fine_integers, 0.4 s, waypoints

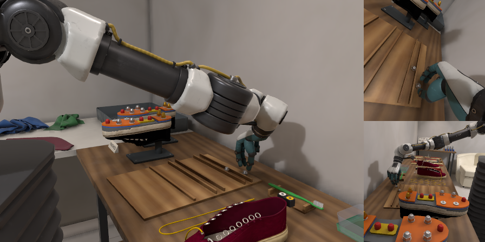R 398 -651 48, 0 0 -100, 98 20 0, 22, tips 15 28 124, 24 65 125, 7 66 125, -10 40 66, -22 39 60. Base. Camera -496 -360 418, 97 -9 -24, -10 -100 -1
39768,-65093,4764,-19821,-24336,3,2211,1502,2827,12430,2399,6505,12519,656,6571,12503,-968,4046,6569,-2166,3898,5993,0,0,0

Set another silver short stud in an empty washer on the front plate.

40059,-65294,2165,-19823,-24334,4,2233,1491,2850,12427,2398,6509,12517,658,6574,12500,-973,4045,6579,-2148,3900,5999,8,1,2
